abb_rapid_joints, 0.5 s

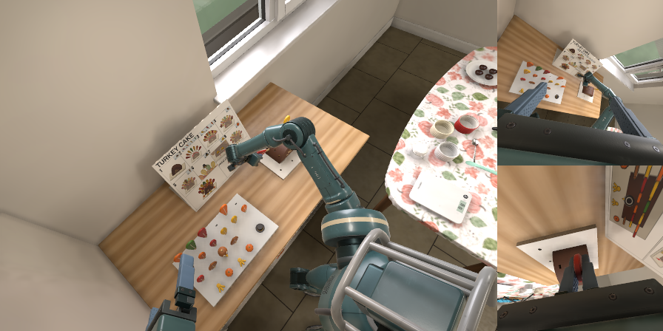R joints -46 130 -3 84 -75 70 140, 345 -609 89, -39 -44 -81, 75 -66 0, 8. L joints 130 8 -55 44 -67 95 -144, 449 -23 651, 22 -74 -63, -51 -64 57, 110. Torso joints 377. Base. Camera 284 -4 1114, 9 -47 -88, -100 -4 -8
T_ROB_R: MoveAbsJ [-46.1,130.3,-3.5,84.1,-75.1,70.1,139.8], vmax, fine, tool0;
T_ROB_R: g_MoveTo 8.2;
T_ROB_L: MoveAbsJ [129.7,7.9,-54.9,43.8,-67.5,95.4,-144.3], vmax, fine, tool0;
T_ROB_L: g_MoveTo 110.0;
Set_torso [377.1];
Set_base [0.0,0.0,0.0];

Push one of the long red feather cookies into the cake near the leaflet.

T_ROB_R: MoveAbsJ [-46.0,129.0,-4.6,83.9,-76.0,68.9,139.4], vmax, fine, tool0;
T_ROB_R: g_MoveTo 5.9;
Set_base [0.0,-0.1,0.0];
